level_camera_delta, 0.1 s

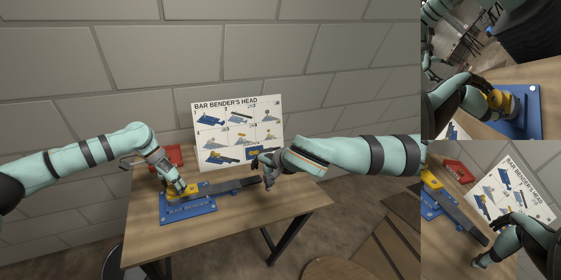R 157 393 322, 0 100 0, -26 0 97, 71, tips 13 -2 105, 18 81 106, 4 81 105. L -125 453 320, 1 100 0, -89 0 46, 38, tips 14 -14 104, 18 -65 105, 4 -64 105. Base. Camera 547, 0 61 79, 100 0 0

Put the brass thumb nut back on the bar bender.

R499499499500500500501t500501500i500500500m500501500 L499499499500457501503t500501500i500497500m499498500
